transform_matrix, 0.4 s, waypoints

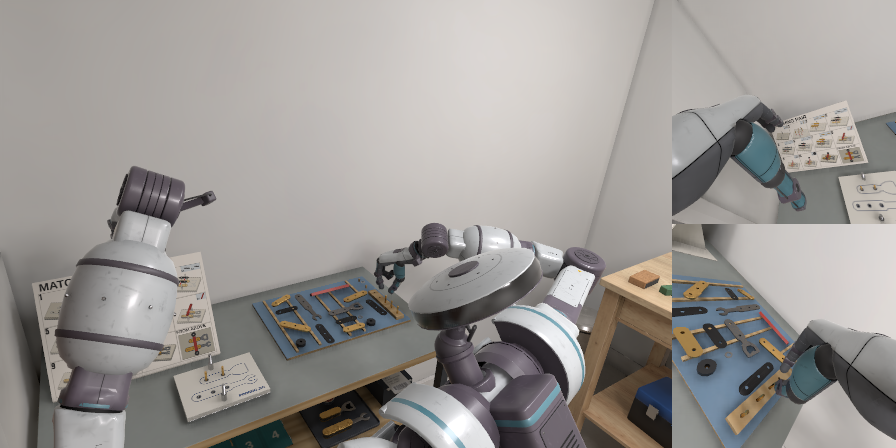R 637 -373 85, 10 2 -99, 98 16 10, 5, tips 21 40 153, 24 76 155, 9 54 93. L 659 397 450, 24 -8 -97, -97 -4 -24, 119, tips 22 14 152, 30 -130 154, 6 -130 154. Base. Camera -164 690 884, 64 -65 -40, -70 -71 3
right matrix: -0.161 0.982 0.103 0.637 0.987 0.160 0.016 -0.373 0.000 0.104 -0.995 0.085; gripper: 0.005; thumb: 0.021 0.040 0.153; index: 0.024 0.076 0.155; middle: 0.009 0.054 0.093
left matrix: 0.016 -0.970 0.242 0.659 -0.996 -0.036 -0.082 0.397 0.088 -0.240 -0.967 0.450; gripper: 0.119; thumb: 0.022 0.014 0.152; index: 0.030 -0.130 0.154; middle: 0.006 -0.130 0.154
base: 0.000 0.000 0.000

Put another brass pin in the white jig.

right matrix: -0.162 0.982 0.098 0.637 0.987 0.162 0.007 -0.374 -0.009 0.098 -0.995 0.052; gripper: 0.004; index: 0.023 0.076 0.155
left matrix: 0.016 -0.970 0.242 0.659 -0.996 -0.037 -0.081 0.397 0.088 -0.239 -0.967 0.449
